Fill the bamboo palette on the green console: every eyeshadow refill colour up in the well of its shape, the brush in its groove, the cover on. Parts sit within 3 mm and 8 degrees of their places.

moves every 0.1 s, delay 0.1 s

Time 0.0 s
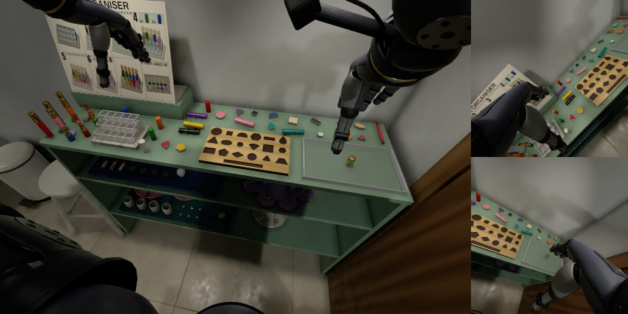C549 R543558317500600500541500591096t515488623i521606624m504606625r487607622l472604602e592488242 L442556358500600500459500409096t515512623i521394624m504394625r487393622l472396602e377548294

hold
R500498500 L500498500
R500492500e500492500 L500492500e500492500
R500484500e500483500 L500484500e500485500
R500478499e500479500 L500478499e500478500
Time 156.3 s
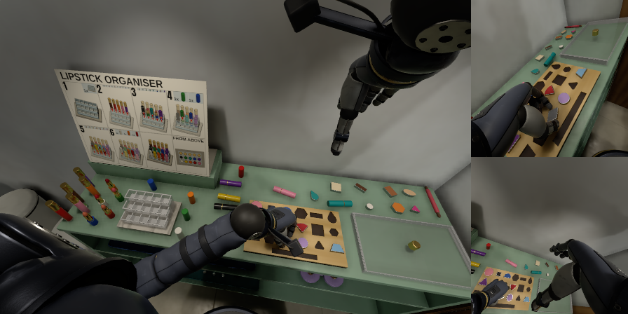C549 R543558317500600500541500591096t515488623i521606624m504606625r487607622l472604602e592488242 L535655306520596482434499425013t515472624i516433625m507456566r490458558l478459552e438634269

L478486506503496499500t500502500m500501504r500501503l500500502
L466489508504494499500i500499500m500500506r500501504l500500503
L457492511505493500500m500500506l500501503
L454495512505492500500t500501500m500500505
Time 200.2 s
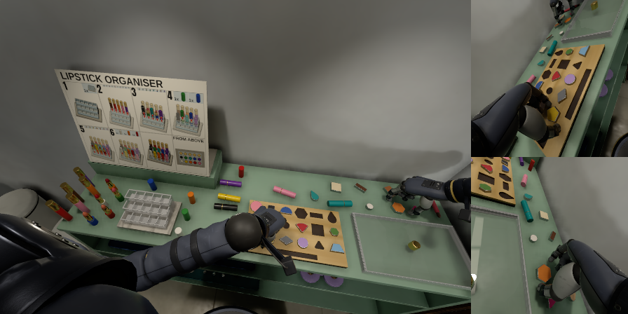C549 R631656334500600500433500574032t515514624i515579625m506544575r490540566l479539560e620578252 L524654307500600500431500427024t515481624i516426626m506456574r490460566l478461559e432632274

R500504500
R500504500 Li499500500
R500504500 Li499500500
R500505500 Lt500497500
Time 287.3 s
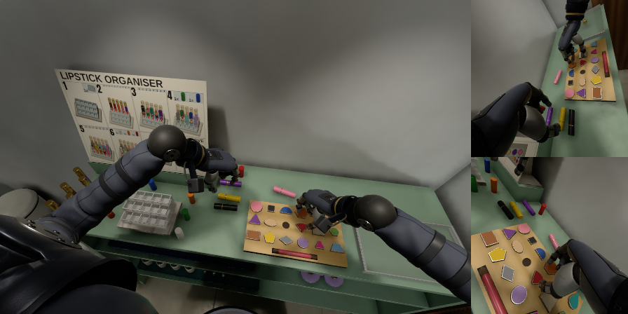C549 R553649320488599495462500593021t515521625i515572626m506543574r490540566l479540558e619596238 L491625331500600500411500455024t515480624i515426625m506456574r490460566l478461559e405613292

R553500513502483497500
R552502513502483497500
R551502514502484497500
R551504513503484497500
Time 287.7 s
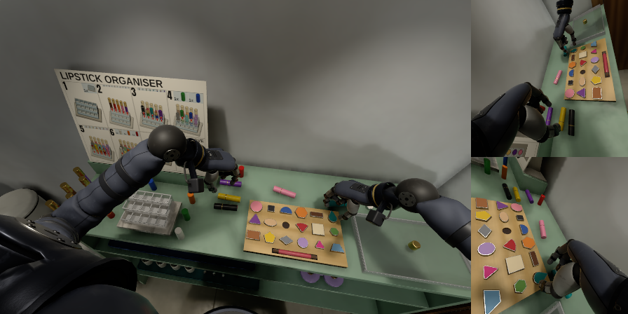C549 R576649326494600495441500580021t515521625i515572626m506543574r490540566l478539559e623588238 L491625331500600500411500455024t515480624i515426625m506456574r490460566l478461559e405613292

R551505513503483498500
R549507512502484498500
R543508511503486497500
R531510508502490498500
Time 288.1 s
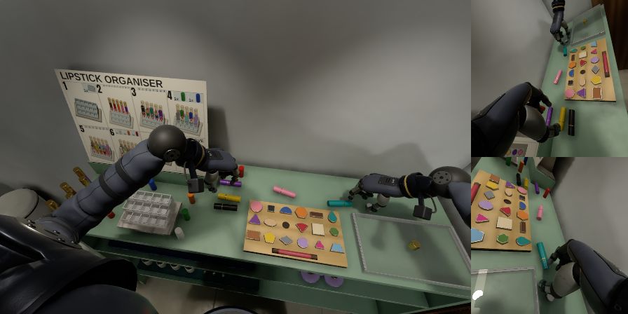C549 R599651332498600498423500564021t515521625i515572626m506543574r490540566l478539559e621588243 L491625331500600500411500455024t515480624i515426625m506456574r490460566l478461559e405613292

R518509505501494499500
R508505502
hold
R500500500500500499500
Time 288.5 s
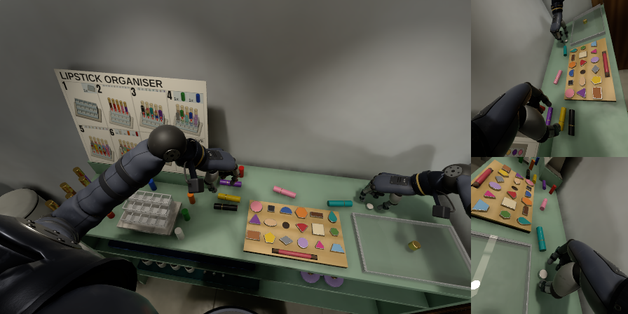C549 R608655334499600500417499556021t515521625i515572626m506543574r490540566l478539559e617589249 L491625331500600500411500455024t515480624i515426625m506456574r490460566l478461559e405613292

hold
R500501500t501505500i500495500
R501507499t501506500i500494500
R501512499500501500500t500506500i500494500
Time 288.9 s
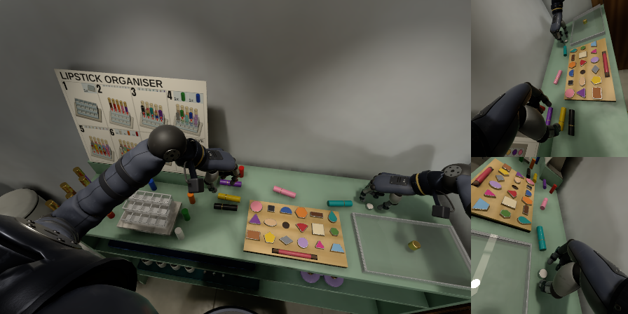C549 R608655335500600500417500556020t515522625i515571626m506543574r490540566l478539559e617589249 L491625331500600500411500455024t515480624i515426625m506456574r490460566l478461559e405613292

R500509499t500505500i500494500
Rt500505500i500494500
Rt500505500i500493500
Rt500505500i501493500
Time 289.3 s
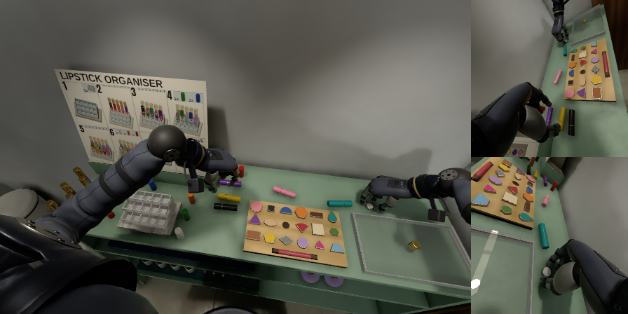C549 R608658334500600500417500556009t515529625i515564626m506543574r490540566l478539559e616590249 L491625331500600500411500455024t515480624i515426625m506456574r490460566l478461559e405613292

Rt500504498i501495498
R501501500t500507497i501492497m500500497r500500497l501500498
hold
Rt501510498i501491498m500500497r500500497l501500497
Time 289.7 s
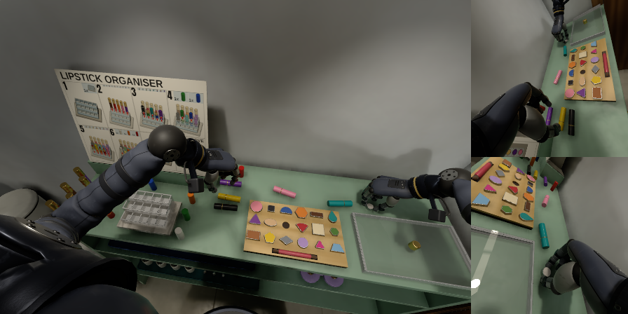C549 R609658334500600500417500556008t515530624i516562626m506544573r490540566l478539559e616590249 L491625331500600500411500455024t515480624i515426625m506456574r490460566l478461559e405613292

R499499500m500500497r500500497
R496492499m500500497r500500497l500500498
R491485498500501499500
R476484495500502500500m500500497r500501497l500500498e511493486
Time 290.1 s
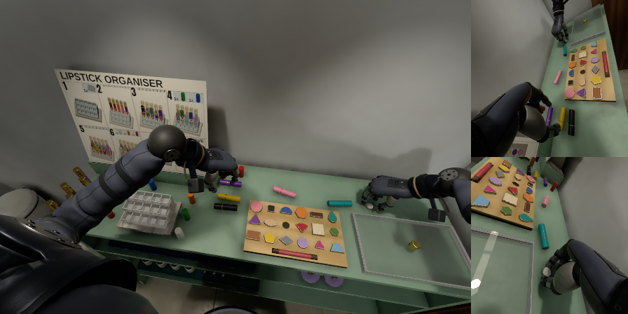C549 R608657334500600500417500556007t515531625i515562626m506544569r490540562l479540556e617590249 L491625331500600500411500455024t515480624i515426625m506456574r490460566l478461559e405613292

R461487491500502500500
R452492488500502500500
R448498487500503501500m500500498r500501499l500501499
R447500488500503501500
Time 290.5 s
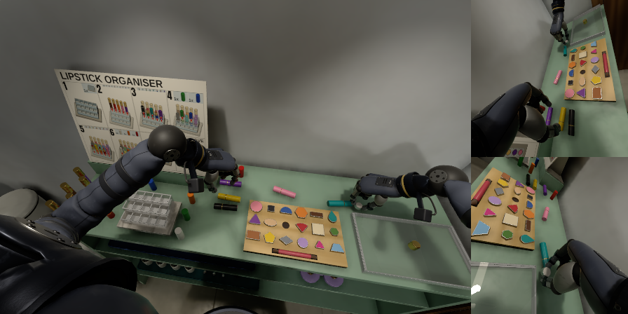C549 R593651331501600500419501559007t515531625i515562626m506544567r490541559l479540554e621588242 L491625331500600500411500455024t515480624i515426625m506456574r490460566l478461559e405613292

R448500488500503500500
R448500488500503500500e498502502
R447500487500503501500e496503505
R447499488500503501500
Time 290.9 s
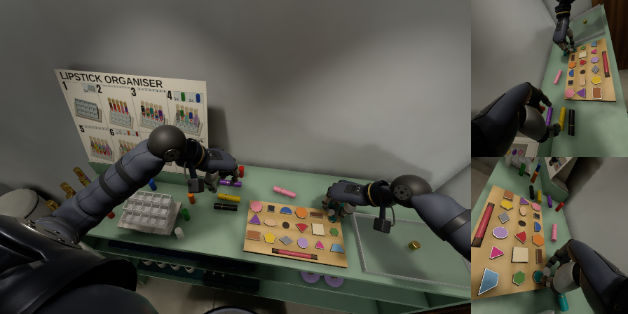C549 R570652325501600500422501562007t515531625i515562626m506544565r490542558l478541553e621590241 L491625331500600500411500455024t515480624i515426625m506456574r490460566l478461559e405613292

R447500488500503500500
R451500488500503500500
R456501489
R469504493500501501500
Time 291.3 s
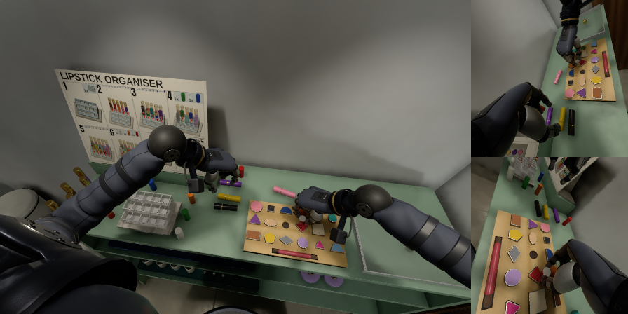C549 R547652320501600500425500566007t515531625i515562626m506544565r490542558l478541553e617594245 L491625331500600500411500455024t515480624i515426625m506456574r490460566l478461559e405613292

R482507496500501500500
R493505498500501500500
hold
hold
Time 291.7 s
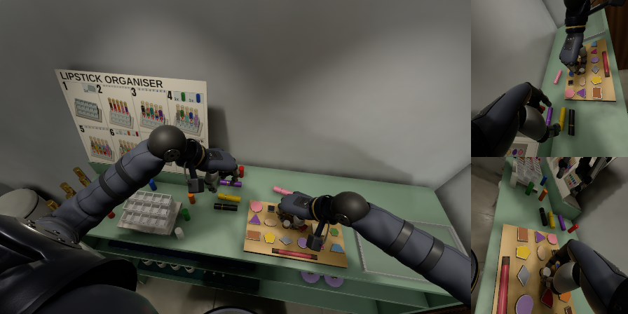C549 R538654317500600500426500567007t515531625i515562626m506544565r490542558l478541553e613598247 L491625331500600500411500455024t515480624i515426625m506456574r490460566l478461559e405613292

hold
R500500500500501500500
R499501500500502500500
R499502500
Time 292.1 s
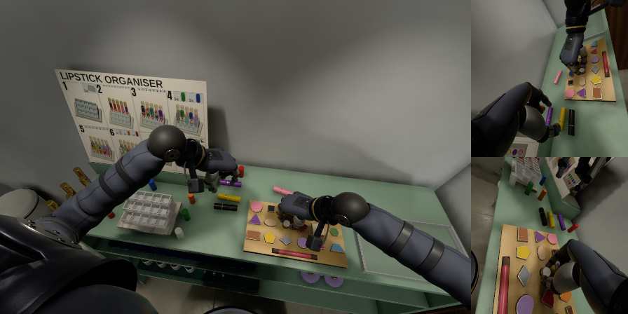C549 R538654317500600500427500568007t515531625i515562626m506544565r490542558l478541553e613598247 L491625331500600500411500455024t515480624i515426625m506456574r490460566l478461559e405613292

R500502500
R500502500
hold
hold
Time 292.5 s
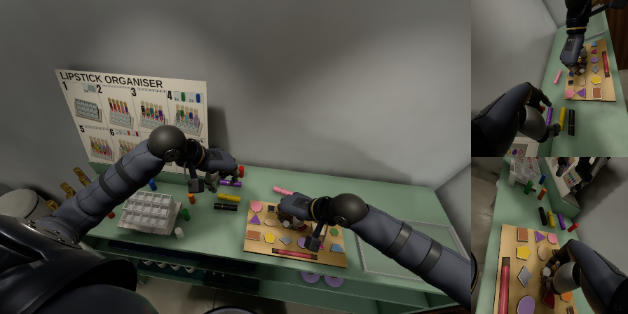C549 R537654318500600500427500568007t515530625i515561626m506544565r490542558l478541553e612598247 L491625331500600500411500455024t515480624i515426625m506456574r490460566l478461559e405613292

Rt501505499i501495499
Rt500501500i500500501
Rt500499500i500502500
Rt500498500i500503500
R500501500t500497499i499505499
Rt500495499i499508499m500500502r500500502l500500502
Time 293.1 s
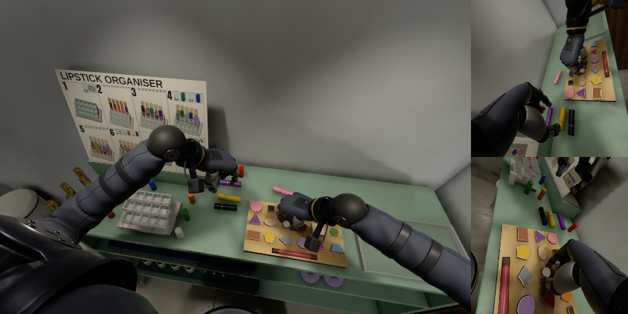C549 R537654318500600500427500568010t515528625i516562626m506544565r490542558l478541553e612598247 L491625331500600500411500455024t515480624i515426625m506456574r490460566l478461559e405613292

Ri499508499m500500505l500500503
Rt500499500
Ri500503500m500501504r500500502
Rt500502500i500499500m500500502l500500502
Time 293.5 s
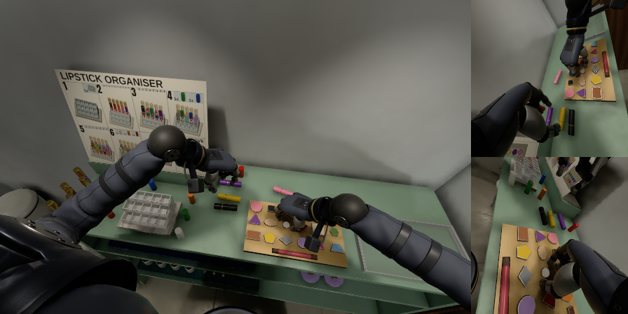C549 R537655317500600500427500568018t515524624i515571625m506544570r490542561l478541556e612598247 L491625331500600500411500455024t515480624i515426625m506456574r490460566l478461559e405613292

Rt500502500i501500500m500500504r500499505l501498504
Rt501506499i501496499m500499502r500499503l501499502
Rt501507499i501495499m500500498r500500499l501500498
R502496499t500504499m500500498r499500498l500500498
R505490498t500497500i500501500m500500499r499500500
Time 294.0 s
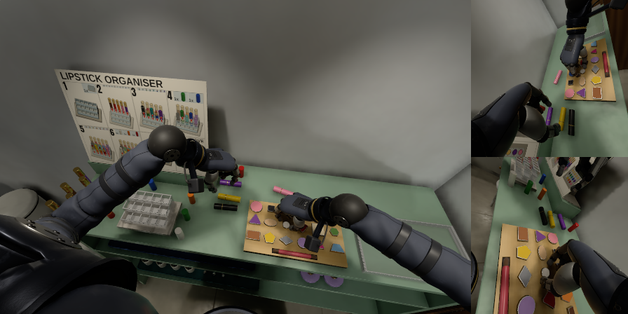C549 R537655317500600500427500568011t516529624i516568624m507543572r491541564l479539558e612598247 L491625331500600500411500455024t515480624i515426625m506456574r490460566l478461559e405613292

R516487497t499491501i499506501m500500502r500500502l500500502
R530489495500499500500t499490501i499507501m500500503r500499503l500500502
R541492492r500500502
R547493491500498500500m500500502r500500502l500500501
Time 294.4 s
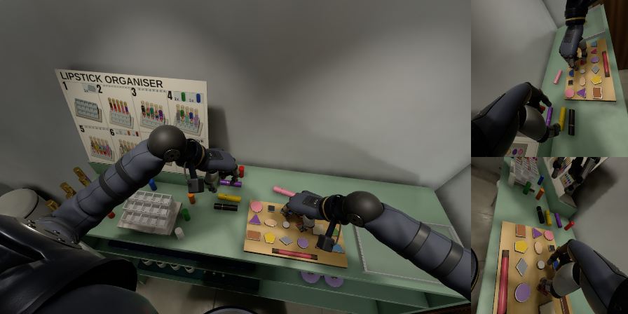C549 R545650316500600500427500568019t515524624i515571625m507543572r490541564l479539558e618594243 L491625331500600500411500455024t515480624i515426625m506456574r490460566l478461559e405613292

R549494491r500500501
R549496492500499500500
R549498491499498500500
R549498491e512484478
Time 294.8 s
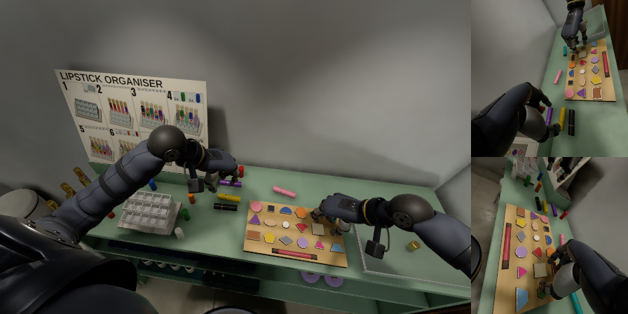C549 R566648312500600500425500566023t514520624i515573625m507543574r490540566l478539559e626587231 L491625331500600500411500455024t515480624i515426625m506456574r490460566l478461559e405613292

R550498491500499500500
R550498491500498500500
R549499491
R549500491500498500500
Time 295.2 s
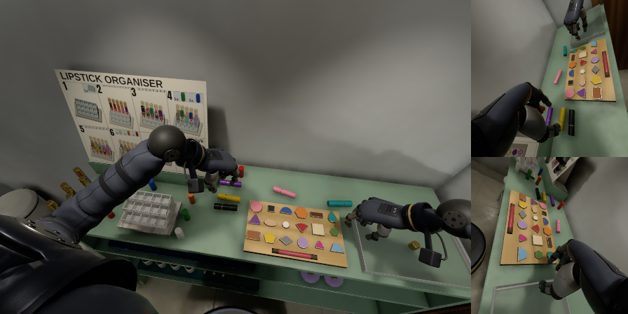C549 R588647308500600500424500564023t514520624i515573625m507543574r490540566l478539559e630581221 L491625331500600500411500455024t515480624i515426625m506456574r490460566l478461559e405613292

R548501490
R548501491
R543500492500499499500
R537501493500498499500
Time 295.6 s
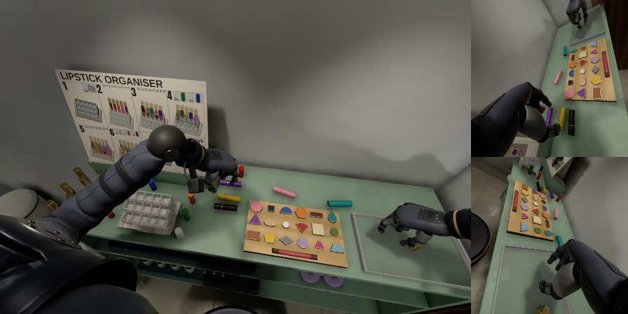C549 R609647304500600500422500563023t514520624i515573625m507543574r490540566l478539559e631580215 L491625331500600500411500455024t515480624i515426625m506456574r490460566l478461559e405613292

R528502495e501497502
R520502497499499500500
R513501498
R505500499
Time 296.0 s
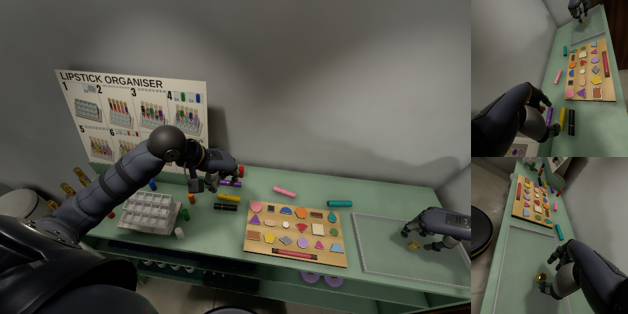C549 R622647302500600500421500561023t514520624i515573625m507543574r490540566l478539559e632579215 L491625331500600500411500455024t515480624i515426625m506456574r490460566l478461559e405613292

hold
hold
R500506500
R500511499
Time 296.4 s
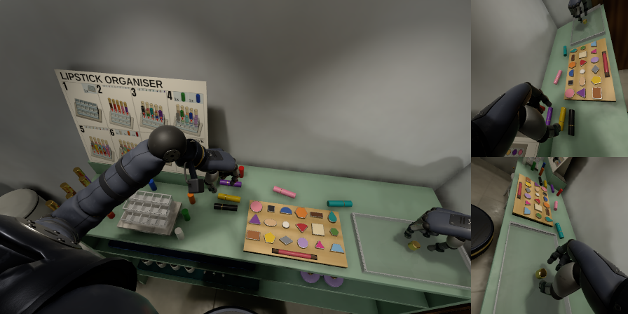C549 R624647302500600500421500561023t514520624i515573625m507543574r490540566l478539559e632579215 L491625331500600500411500455024t515480624i515426625m506456574r490460566l478461559e405613292

R500509499
hold
R500500500501500500500
hold
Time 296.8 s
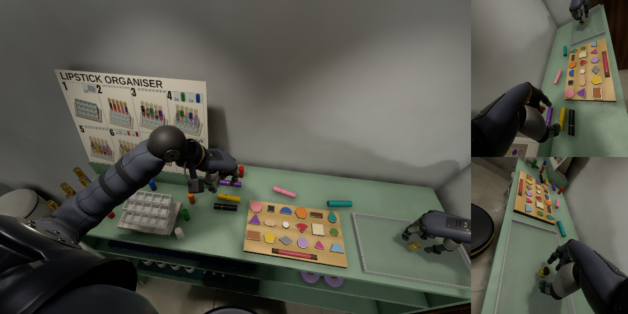C549 R624651302500600500421500561023t514520624i515573625m507543574r490540566l478539559e631580216 L491625331500600500411500455024t515480624i515426625m506456574r490460566l478461559e405613292

hold
R500505500t501505500i500497500
R500509500i500496500
R500506500t501505500i500496500
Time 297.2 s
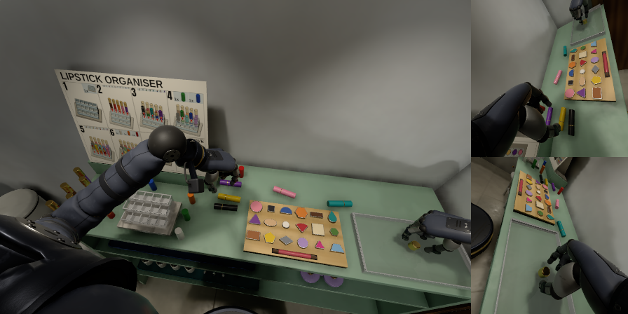C549 R624651302500600500421500561022t515521624i515573625m507543574r490540566l478539559e631581216 L491625331500600500411500455024t515480624i515426625m506456574r490460566l478461559e405613292

R500502500t500504500i500496500
Rt500504500i500496500
Rt500504500i500496500
Rt500504500i500496500
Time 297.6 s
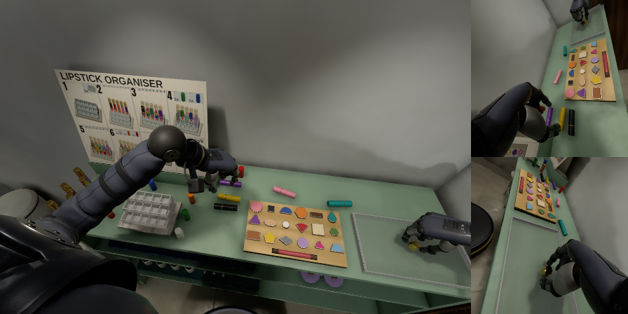C549 R624653302500600500421500561014t515527624i515568625m507543574r490540566l478539559e631581216 L491625331500600500411500455024t515480624i515426625m506456574r490460566l478461559e405613292

Rt500504500i500496500
Rt500504500i500496500
Rt499499500i500495500
R499499500t500504499i500496499
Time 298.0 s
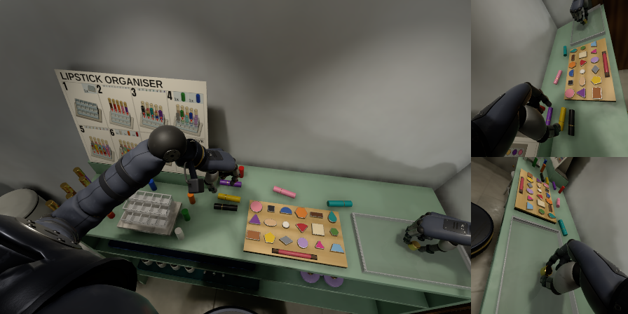C549 R624653302500600500421500561009t515530625i515564626m507543574r490540566l478539559e631581216 L491625331500600500411500455024t515480624i515426625m506456574r490460566l478461559e405613292

R500497500t501511497i502490497m500500497r500500497l501500498
R501493500t502519494i503485494
R500486500m500500497r500500497l501500497
R499481500t501518494i502484494m500500497r500500497
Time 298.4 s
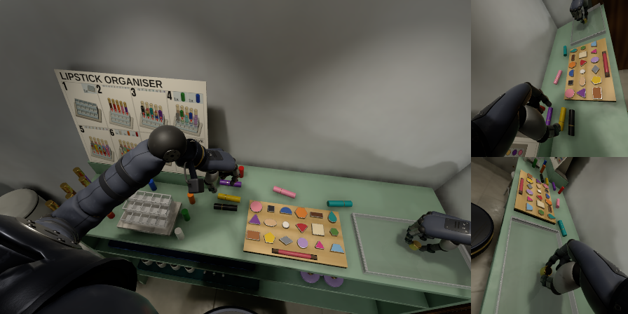C549 R624651301500600500421500561007t515531624i516562625m507544572r490540564l479539558e631581215 L491625331500600500411500455024t515480624i515426625m506456574r490460566l478461559e405613292

R500480500m500500497r500500497l501500498
R500483500m500500497r500500497l500500498
Rt502517495m500500497r500500497l500500498
R500497500
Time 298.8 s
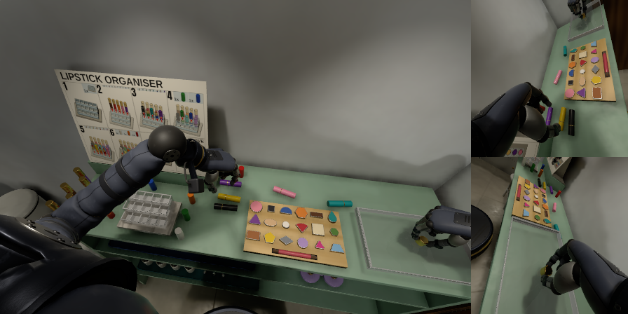C549 R624644302500600501421500561006t515532624i515562625m507544568r490540561l479540555e632578214 L491625331500600500411500455024t515480624i515426625m506456574r490460566l478461559e405613292

Rm500500497r500501497l500501498
hold
R499498500m500500497l500501498
R493494501
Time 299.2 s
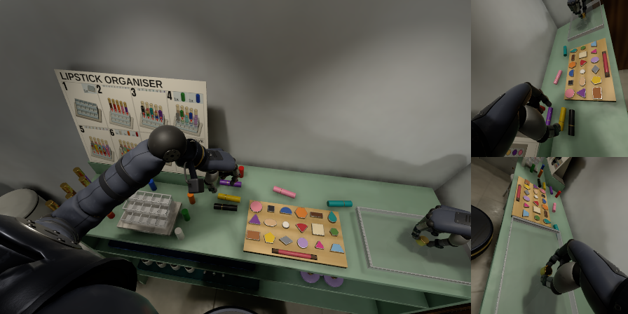C549 R624644302500600500421500561006t515532624i515562625m507544565r490541558l478540553e632578214 L491625331500600500411500455024t515480624i515426625m506456574r490460566l478461559e405613292

R485490502m500501498r500501499l500501499
R473488504
R461489506e502494502
R453491507r499501499
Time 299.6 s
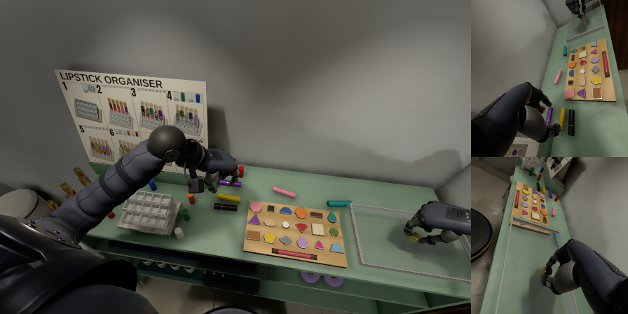C549 R615640303500600500421500561007t515532624i515562625m507545563r490542557l478541551e632577214 L491625331500600500411500455024t515480624i515426625m506456574r490460566l478461559e405613292

R451493508
R449495508
R449496508
R449498507
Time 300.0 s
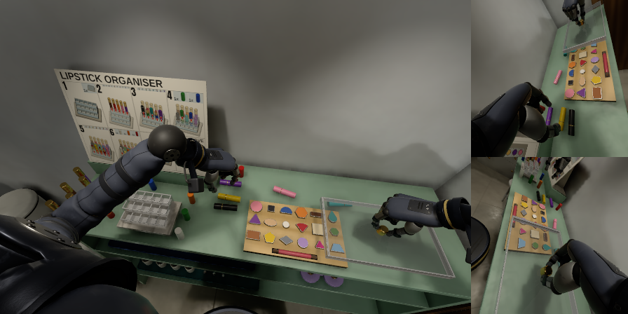C549 R593638306500600500421500561007t515532624i515562625m507545563r490542556l478542551e632577217 L491625331500600500411500455024t515480624i515426625m506456574r490460566l478461559e405613292

R449499507
R449500508
R449501508e491508528
R449502508
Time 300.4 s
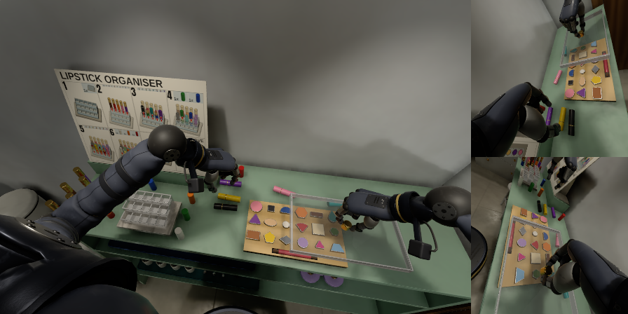C549 R571638310500600500421500561007t515532624i515562625m507545563r490542556l478542551e629581226 L491625331500600500411500455024t515480624i515426625m506456574r490460566l478461559e405613292

R450504508
R454506506
R460507505
R472508504
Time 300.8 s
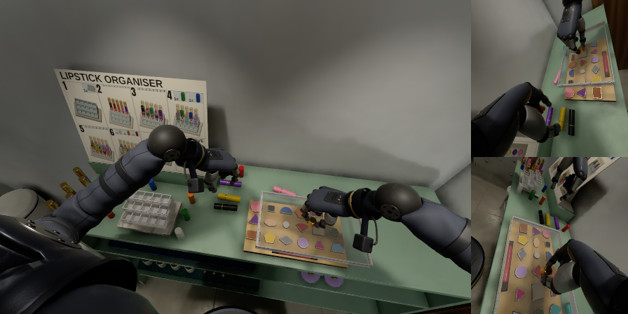C549 R550640313500600500421500561007t515532624i515562625m507545563r490542556l478542551e623586239 L491625331500600500411500455024t515480624i515426625m506456574r490460566l478461559e405613292

R484508502
R493505501
hold
hold
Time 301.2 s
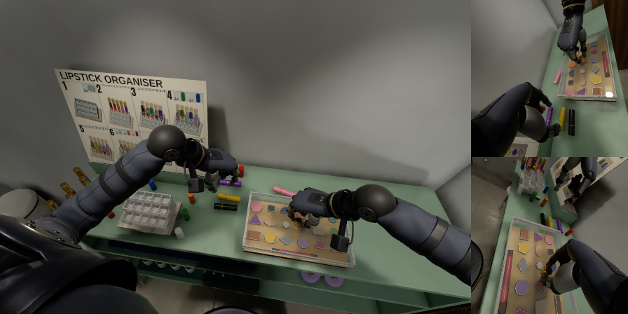C549 R543643314500600500421500561007t515532624i515562625m507545563r490542556l478542551e619590244 L491625331500600500411500455024t515480624i515426625m506456574r490460566l478461559e405613292

hold
R500505499500499500500
R500510499500498500500
R499511499
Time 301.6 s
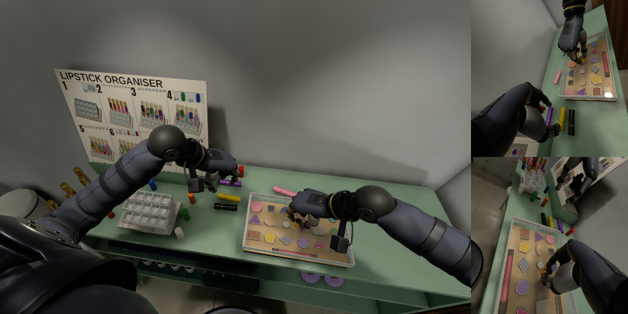C549 R543645314500600500420500560007t515532624i515562625m507545563r490542556l478542551e619591244 L491625331500600500411500455024t515480624i515426625m506456574r490460566l478461559e405613292

R500508500
R500504500
hold
hold
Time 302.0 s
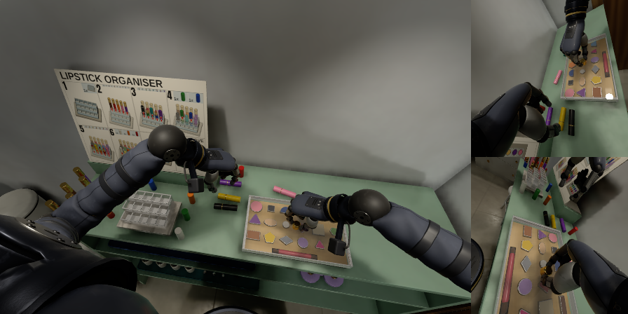C549 R543648314500600500420500560007t515532624i515562625m507545563r490542556l478542551e618592244 L491625331500600500411500455024t515480624i515426625m506456574r490460566l478461559e405613292

hold
R500500499
R500502499
R500503500500501500500
R500503500
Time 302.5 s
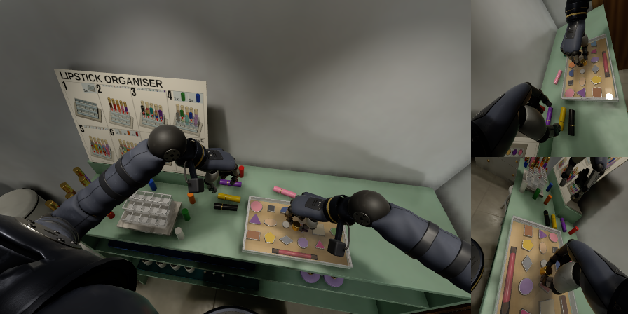C549 R543649314500600500420500560007t515532624i515562625m507545563r490542556l478542551e618592243 L491625331500600500411500455024t515480624i515426625m506456574r490460566l478461559e405613292

R500503500
R500503500
R500503500
R500503499
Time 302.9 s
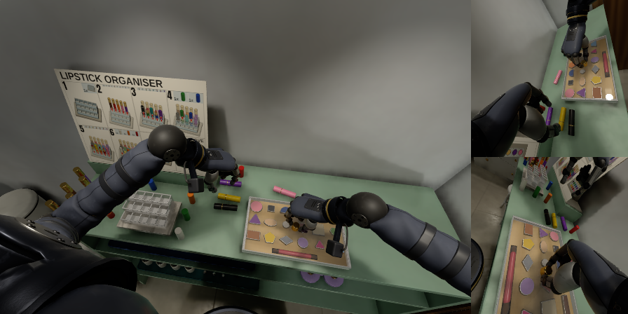C549 R543651314500600500420500561007t515532624i515562625m507545563r490542556l478542551e618593243 L491625331500600500411500455024t515480624i515426625m506456574r490460566l478461559e405613292

hold
hold
R500499500
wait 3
R500501500t501511497i501490497
Rt500502500i500498500
R500502500t500499500i500501500
